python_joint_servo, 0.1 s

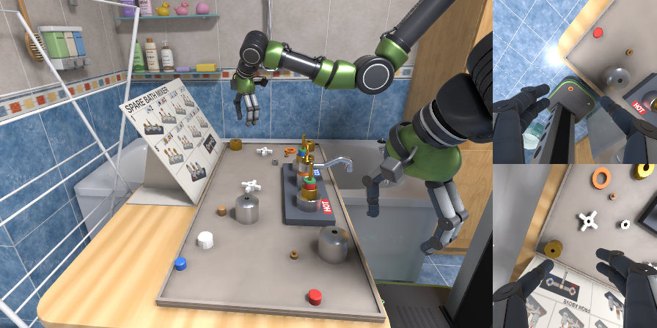R joints -1 30 79 -32 -85 -128, 677 -270 140, -1 0 -100, -57 82 1, 63, tips 0 -40 146, 12 39 147, -12 39 147. L joints 27 -10 132 42 -107 119, 380 294 143, 0 0 -100, 61 -79 0, 74, tips 0 46 145, 12 -45 146, -12 -45 147. Torso joints 651. Base. Camera 567 650 406, 11 -90 -43, -99 -11 -3
right.servo_j([-0.014, 0.523, 1.385, -0.563, -1.491, -2.237])
right.gripper.move(0.063)
right.move_thumb(0.000, -0.040, 0.146)
right.move_index(0.012, 0.039, 0.147)
right.move_middle(-0.012, 0.039, 0.147)
left.servo_j([0.471, -0.169, 2.298, 0.727, -1.873, 2.076])
left.gripper.move(0.074)
left.move_thumb(0.000, 0.046, 0.145)
left.move_index(0.012, -0.045, 0.146)
left.move_middle(-0.012, -0.045, 0.147)
torso.move(0.651)
base.move(0.000, 0.000, 0.000)

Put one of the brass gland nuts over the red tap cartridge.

right.servo_j([0.042, 0.647, 1.039, -0.603, -1.325, -2.070])
right.move_thumb(0.000, -0.041, 0.146)
right.move_index(0.012, 0.040, 0.147)
left.move_middle(-0.012, -0.046, 0.146)
